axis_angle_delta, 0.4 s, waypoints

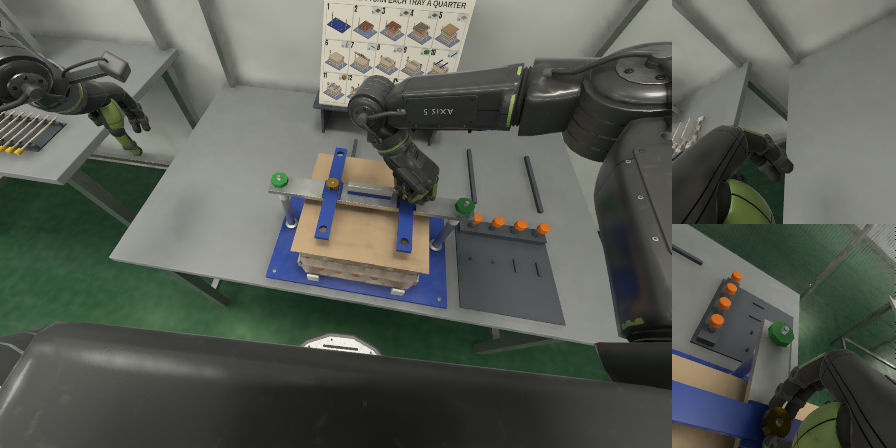R 451 -114 953, 0 0 -100, -34 -94 0, 19, tips 14 29 124, 24 64 126, 6 63 125, -10 41 57, -22 41 52. L 456 438 1054, 0 0 -100, -94 -34 0, 51, tips 15 -14 124, 24 -80 125, 6 -80 125, -10 -40 66, -21 -39 60. Base. Camera 90 10 1413, 50 5 -86, 10 -99 0

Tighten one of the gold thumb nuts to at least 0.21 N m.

right position: 0.0 -0.1 0.0; rotation: 0.00 0.00 -1.00 50.7; gripper: 0.4; thumb: 0.4 1.3 -0.3; index: -0.1 -0.9 -0.2; middle: 0.0 -0.5 -0.2; ring: -0.1 0.2 -0.2; little: 0.0 0.1 -0.1
left position: 0.0 0.0 0.0; rotation: 0.85 -0.49 0.19 0.3; gripper: 5.1; thumb: 0.0 0.0 0.0; ring: 0.0 0.0 -0.1; little: 0.0 0.0 -0.1
base: 0.0 0.1 -0.1
